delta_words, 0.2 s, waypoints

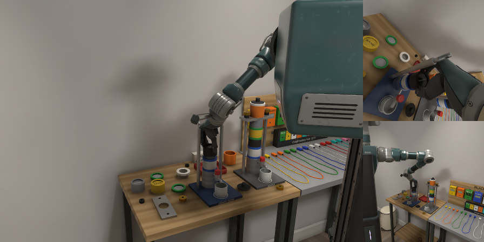R 109 415 1018, 17 98 7, -44 1 90, 48, tips 15 14 124, 24 77 126, 6 76 125, -10 43 56, -22 42 51. Base. Camera 595, 0 29 96, 100 1 0

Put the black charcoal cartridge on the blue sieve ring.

R down 2 close 15t502530494i498484497m500486496r500500500l500500500 B500500500
